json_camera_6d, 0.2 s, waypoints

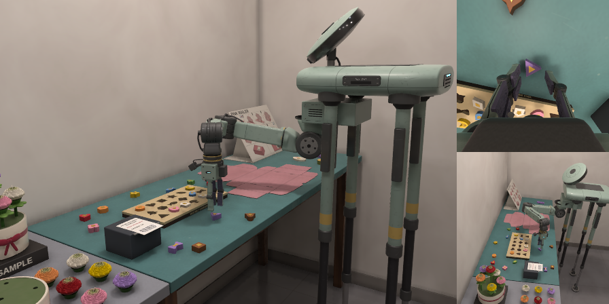R -50 175 1407, 2 97 22, -32 22 -92, 46. Base. Camera 1331, -2 -98 -22
{"arm": {"position": [-0.050, 0.175, 1.407], "rotation": [0.949, 0.052, -0.312, -0.316, 0.217, -0.924], "gripper": 0.046}, "base": [0.000, 0.000, 0.000]}

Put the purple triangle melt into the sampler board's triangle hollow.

{"arm": {"position": [-0.049, 0.183, 1.407], "rotation": [0.949, 0.049, -0.310, -0.314, 0.211, -0.926], "gripper": 0.046}, "base": [0.000, 0.000, 0.000]}
